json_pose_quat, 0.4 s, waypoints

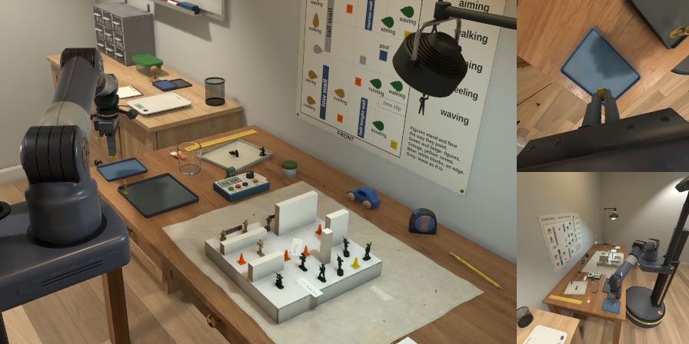R 403 568 72, 0 -1 -100, -55 -84 0, 9. Base. Camera -243 -1059 861, 54 71 -45, 80 -60 2
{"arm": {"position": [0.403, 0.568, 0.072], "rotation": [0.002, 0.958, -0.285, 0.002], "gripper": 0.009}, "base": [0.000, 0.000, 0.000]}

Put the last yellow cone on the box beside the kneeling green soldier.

{"arm": {"position": [0.404, 0.566, 0.104], "rotation": [0.004, 0.957, -0.290, 0.001], "gripper": 0.007}}
